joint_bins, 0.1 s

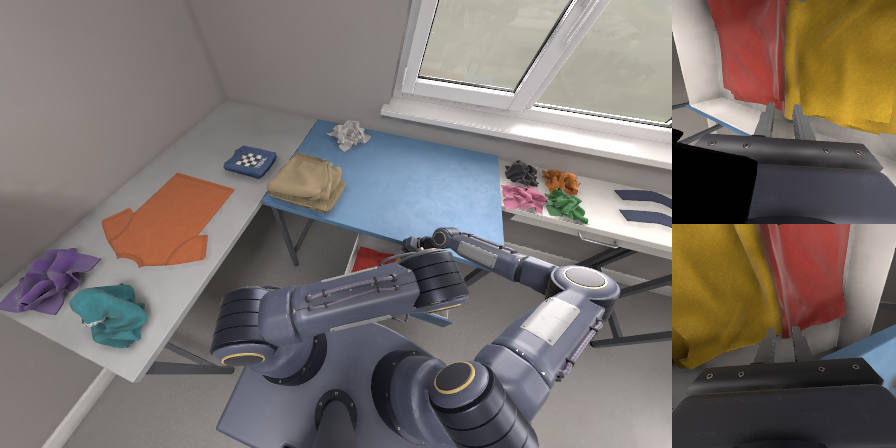R joints 37 80 43 88 -63 42 -147, 492 -101 731, -3 46 -89, 2 89 46, 23. L joints -63 94 -19 71 -11 55 66, 358 -117 731, 8 45 -89, 3 -89 -45, 25. Torso joints 552. Base. Camera 41 20 1554, 53 18 -83, 32 -95 0

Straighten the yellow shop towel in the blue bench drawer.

128 124 128 131 128 128 130 57 127 125 128 129 128 128 128 58 128 128 128 128
